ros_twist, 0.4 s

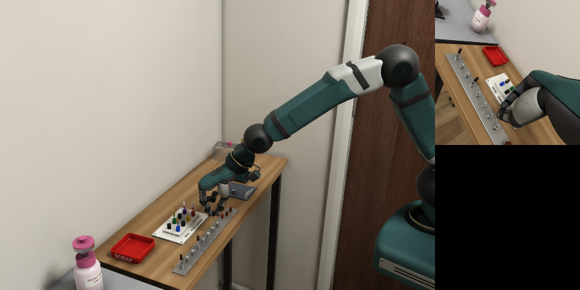R 507 367 69, 0 0 -100, 79 61 0, 0, tips 15 37 124, 16 54 125, 6 44 69. Camera -141 1071 661, 62 -69 -39, -74 -67 0

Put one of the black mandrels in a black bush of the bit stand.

twist: {linear: {x: 0.107, y: 0.069, z: 0.064}, angular: {x: 0.00, y: 0.00, z: 0.00}}
gripper: {position: 0.000}
thumb: {thumb_x: 0.000, thumb_y: 0.000, thumb_z: 0.000}
index: {index_x: 0.000, index_y: 0.000, index_z: 0.000}
middle: {middle_x: 0.000, middle_y: 0.000, middle_z: 0.000}
